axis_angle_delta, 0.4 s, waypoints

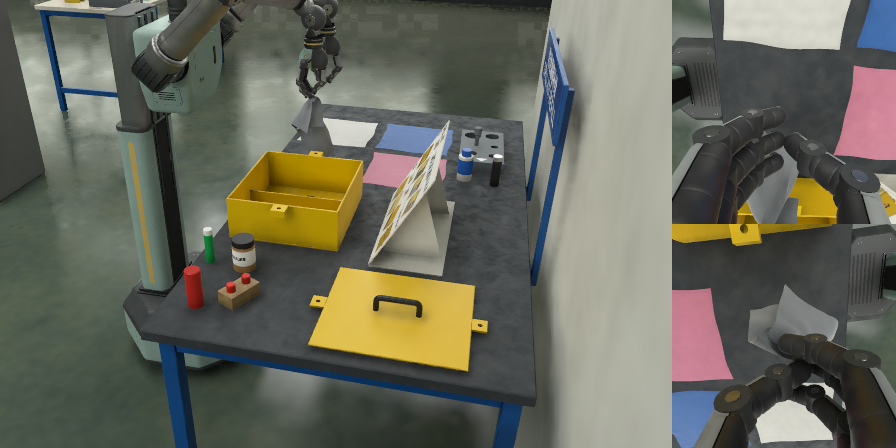R 498 -14 270, 0 -1 -100, -100 5 0, 0, tips 0 13 138, 23 5 141, 0 24 148, -23 5 141. L 507 140 274, 0 1 -100, 100 -5 0, 0, tips 0 9 144, 23 -8 147, 0 -7 148, -23 -6 147. Base. Camera 969 -1943 912, -17 85 -49, 98 21 1

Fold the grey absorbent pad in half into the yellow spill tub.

right position: 0.0 0.0 0.0; thumb: 0.0 1.1 -1.0; index: 0.0 0.0 0.0; middle: 0.0 -2.3 -0.8; ring: 0.0 0.0 0.0
left position: 0.0 0.0 0.0; rotation: 1.00 0.02 -0.01 0.1; thumb: 0.0 -2.4 -1.4; index: 0.0 1.3 -0.6; middle: 0.0 1.7 -0.9; ring: 0.0 1.3 -0.7
